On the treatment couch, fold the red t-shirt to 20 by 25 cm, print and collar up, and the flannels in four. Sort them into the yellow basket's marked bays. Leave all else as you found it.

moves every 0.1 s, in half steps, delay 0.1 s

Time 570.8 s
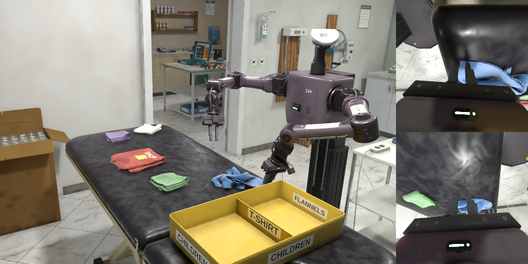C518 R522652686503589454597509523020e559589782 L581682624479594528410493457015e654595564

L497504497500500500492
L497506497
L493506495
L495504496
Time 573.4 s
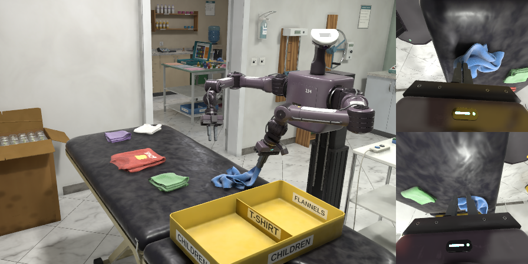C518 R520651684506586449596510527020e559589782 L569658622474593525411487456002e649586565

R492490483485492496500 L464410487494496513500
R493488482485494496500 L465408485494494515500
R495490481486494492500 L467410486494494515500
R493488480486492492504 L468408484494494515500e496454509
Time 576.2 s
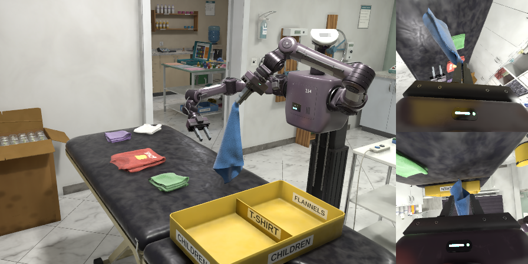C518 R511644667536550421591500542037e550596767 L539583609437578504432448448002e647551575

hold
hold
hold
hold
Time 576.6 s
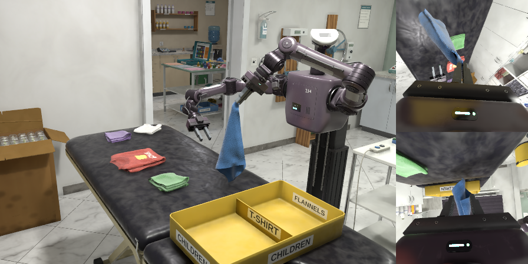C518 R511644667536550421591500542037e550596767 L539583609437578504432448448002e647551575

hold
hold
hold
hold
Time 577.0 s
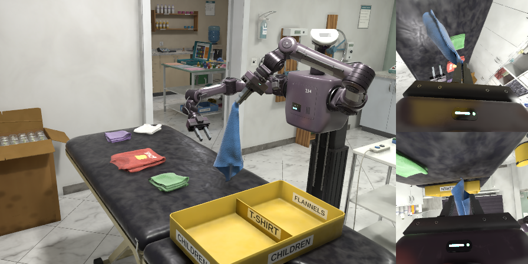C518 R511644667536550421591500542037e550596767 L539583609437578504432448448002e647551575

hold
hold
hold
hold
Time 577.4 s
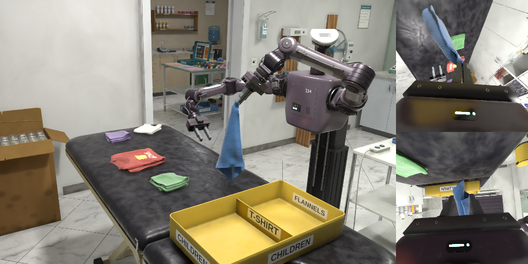C518 R511644667536550421591500542037e550596767 L539583609437578504432448448002e647551575

hold
hold
hold
hold
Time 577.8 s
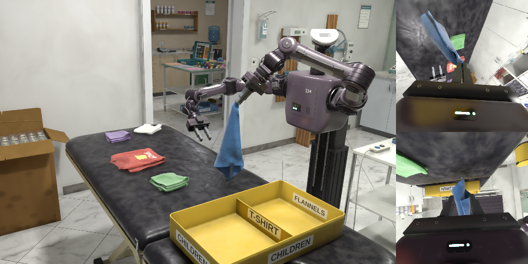C518 R511644667536550421591500542037e550596767 L539583609437578504432448448002e647551575

hold
hold
hold
hold
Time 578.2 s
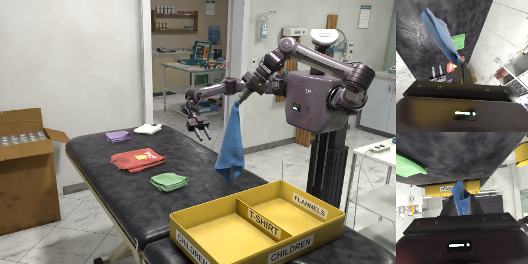C518 R511644667536550421591500542037e550596767 L539583609437578504432448448002e647551575

hold
hold
hold
hold
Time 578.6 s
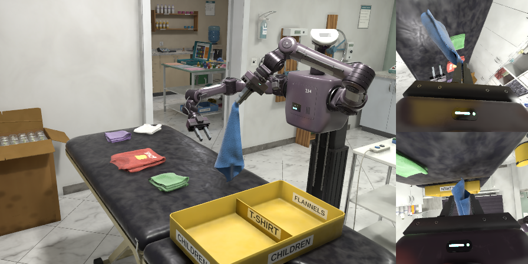C518 R511644667536550421591500542037e550596767 L539583609437578504432448448002e647551575

hold
hold
hold
hold
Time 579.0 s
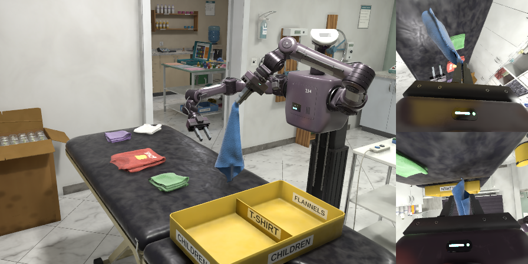C518 R511644667536550421591500542037e550596767 L539583609437578504432448448002e647551575

hold
hold
hold
hold
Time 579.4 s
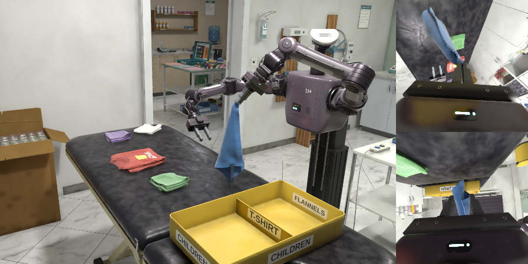C518 R511644667536550421591500542037e550596767 L539583609437578504432448448002e647551575

hold
hold
hold
hold
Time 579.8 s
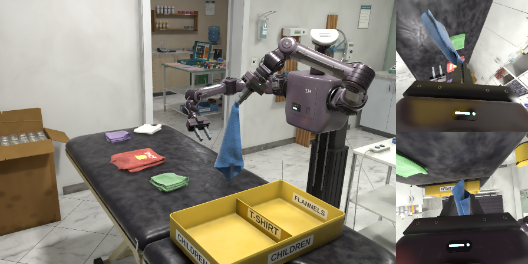C518 R511644667536550421591500542037e550596767 L539583609437578504432448448002e647551575

hold
hold
hold
hold
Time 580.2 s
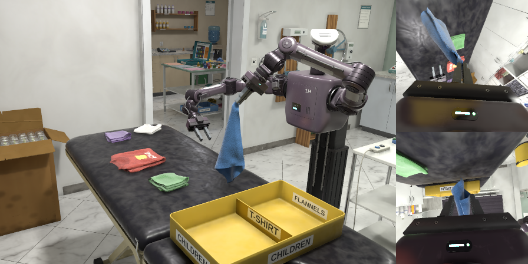C518 R511644667536550421591500542037e550596767 L539583609437578504432448448002e647551575

hold
hold
hold
hold
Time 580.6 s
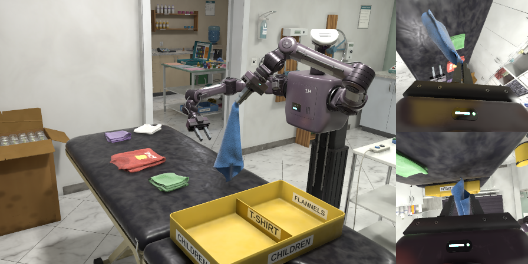C518 R511644667536550421591500542037e550596767 L539583609437578504432448448002e647551575

hold
hold
hold
hold
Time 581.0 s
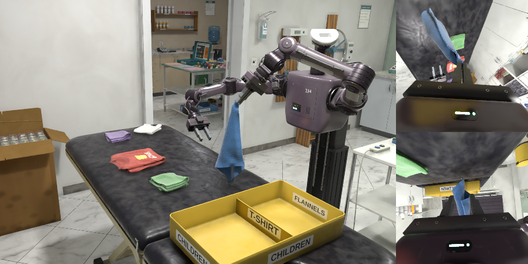C518 R511644667536550421591500542037e550596767 L539583609437578504432448448002e647551575

hold
hold
hold
hold
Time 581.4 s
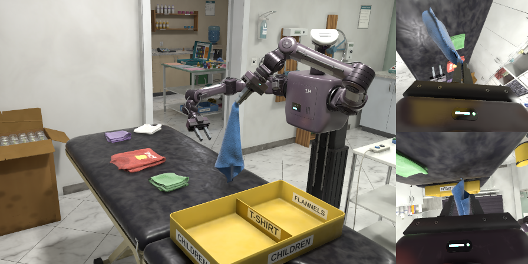C518 R511644667536550421591500542037e550596767 L539583609437578504432448448002e647551575

hold
hold
hold
hold
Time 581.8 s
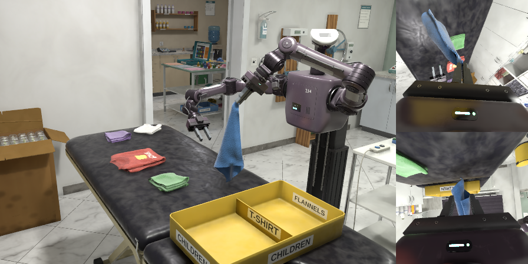C518 R511644667536550421591500542037e550596767 L539583609437578504432448448002e647551575

hold
hold
hold
hold
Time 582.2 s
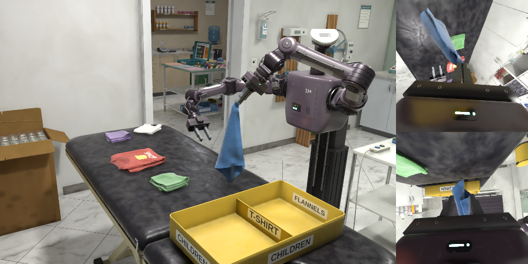C518 R511644667536550421591500542037e550596767 L539583609437578504432448448002e647551575

hold
hold
hold
hold
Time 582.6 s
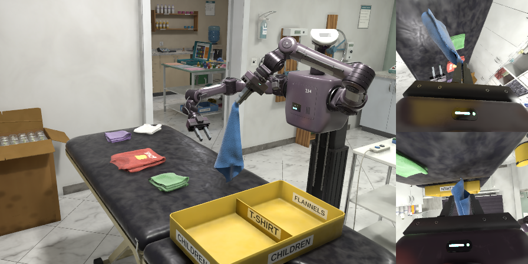C518 R511644667536550421591500542037e550596767 L539583609437578504432448448002e647551575

hold
hold
hold
hold
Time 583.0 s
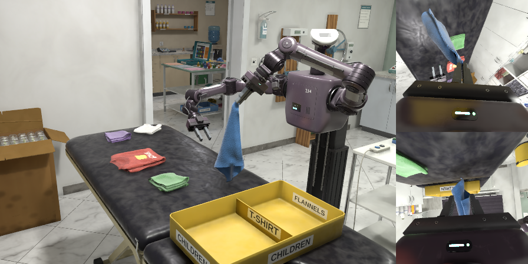C518 R511644667536550421591500542037e550596767 L539583609437578504432448448002e647551575

hold
hold
hold
L501498498499508502500
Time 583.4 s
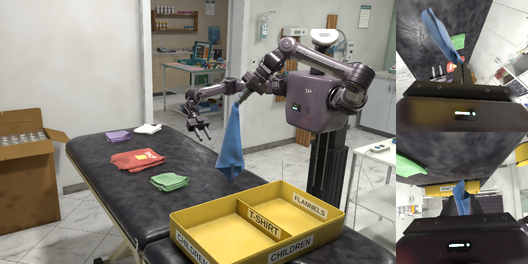C518 R511644667536550421591500542037e550596767 L539583609437578504432448448002e647551575

L496498498499516502500
L491498496500522500500
L489498495500528500500
L487498494500532500500
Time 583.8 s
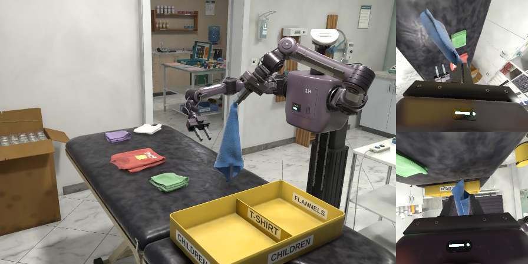C518 R511644667536550421591500542037e550596767 L538583608438578512426448458002e647552575

L489498495499532502500
L488498497499532502500
L490498498500532500500
L490498498500532500500
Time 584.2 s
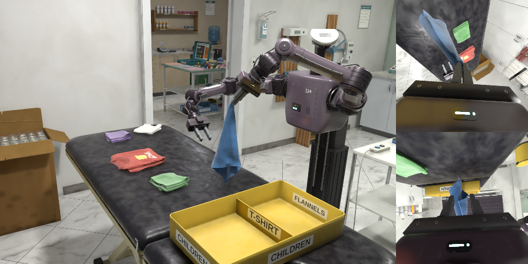C518 R511644667536550421591500542037e550596767 L534583607443578527418448477002e645553575

L489498495500532500500
L489498495500532500500
L489498495500532500500e464484533
L491498496500532500500e462480538
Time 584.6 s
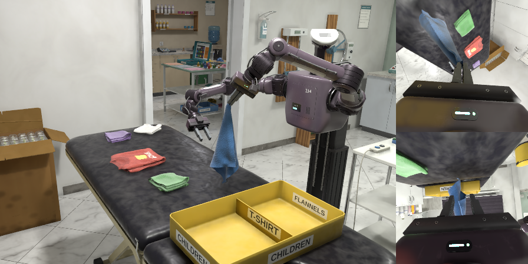C518 R511644667536550421591500542037e550596767 L531583607452578540415448498002e639552579

L492498494500530500500
L493498495500528500500
L495498496499526502500
L497498497499520502500
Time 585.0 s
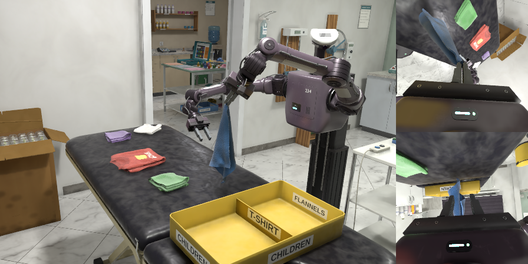C518 R511644667536550421591500542037e550595767 L528583605462578550416448517002e631547587

L499498497500514500500
L503498499500508500500
hold
hold
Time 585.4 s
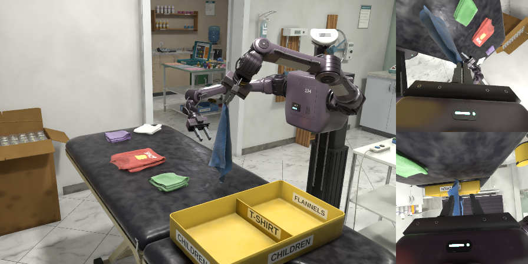C518 R511644668537550421591500542037e550595767 L527582605467578553418448525002e625545594

hold
hold
hold
hold
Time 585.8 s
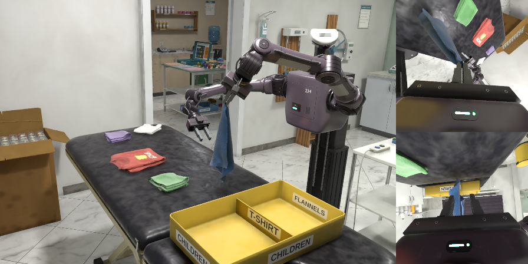C518 R511644667536550421591500542037e550595767 L527582605467578553418448525002e625545594

L506502502
hold
hold
hold
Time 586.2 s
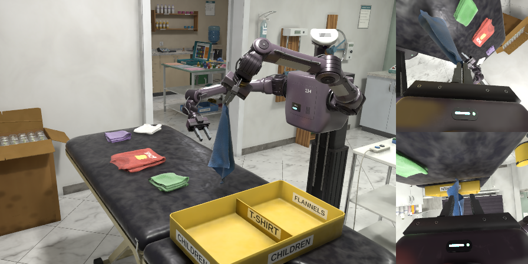C518 R511644667536550421591500542037e550595767 L527583605467578553418448525002e625545594

hold
hold
hold
hold
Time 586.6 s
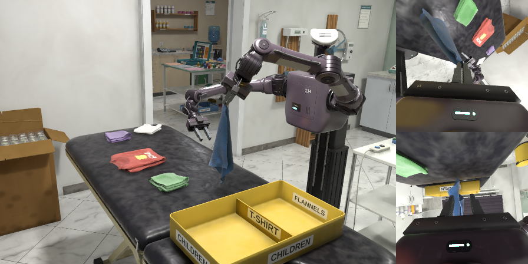C518 R511644667536550421591500542037e550595767 L527583605467578553418448525002e625545594

hold
hold
hold
hold
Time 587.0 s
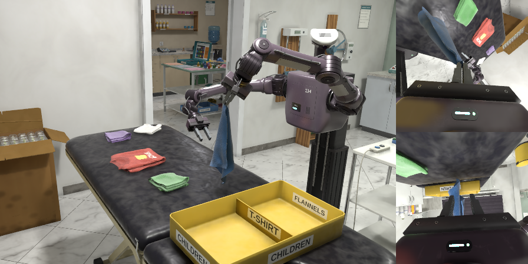C518 R511644667536550421591500542037e550595767 L527583605467578553418448525002e625545594

hold
hold
hold
hold
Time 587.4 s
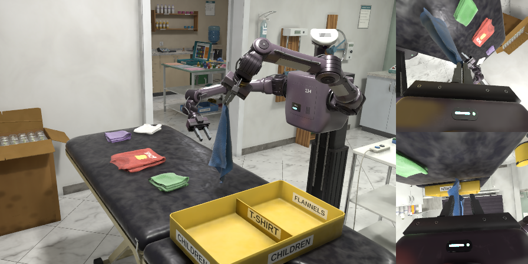C518 R511644667536550421591500542037e550595767 L527583605467578553418448525002e625545594

hold
hold
hold
hold
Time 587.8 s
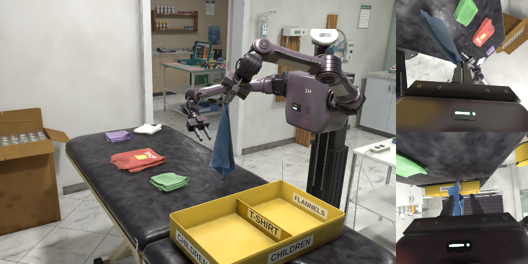C518 R511644667536550421591500542037e550595767 L527583605467578553418448525002e625545594

hold
hold
hold
hold
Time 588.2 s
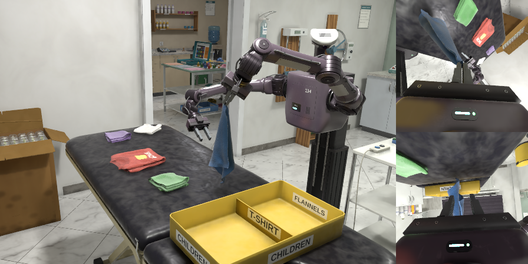C518 R511644667536550421591500542037e550595767 L527583605467578553418448525002e625545594

hold
hold
hold
hold
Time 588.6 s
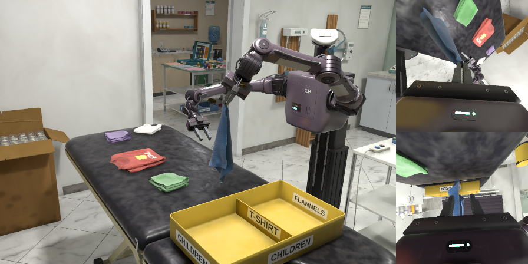C518 R511644667536550421591500542037e550595767 L527583605467578553418448525002e625545594

hold
hold
hold
hold
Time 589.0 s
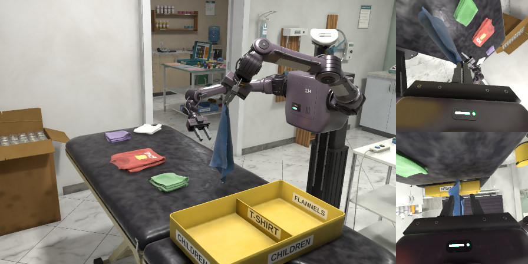C518 R511644667536550421591500542037e550595767 L527583605467578553418448525002e625545594

hold
hold
hold
hold
